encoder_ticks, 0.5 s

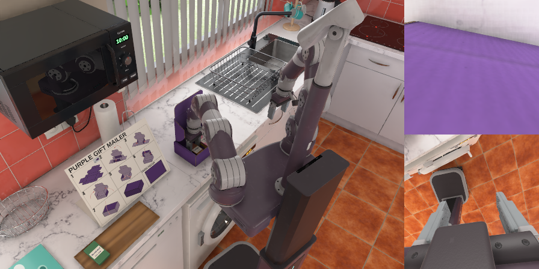R joints 31 -8 21 132 2 31 -33, 275 -312 1181, 7 -2 -100, -1 -100 1, 80. L joints -23 71 8 65 0 36 34, 523 -5 929, 1 0 -100, 20 -98 0, 51. Torso joints 882. Base. Camera -424 696 2137, 57 -45 -69, -61 -79 2
2401,1963,2285,3553,2076,2395,1677,80,1788,2857,2138,2789,2043,2453,2440,51,882,0,0,2048

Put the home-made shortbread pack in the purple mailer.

2401,1962,2285,3553,2076,2396,1677,80,1788,2850,2139,2795,2042,2453,2441,59,882,0,0,2048
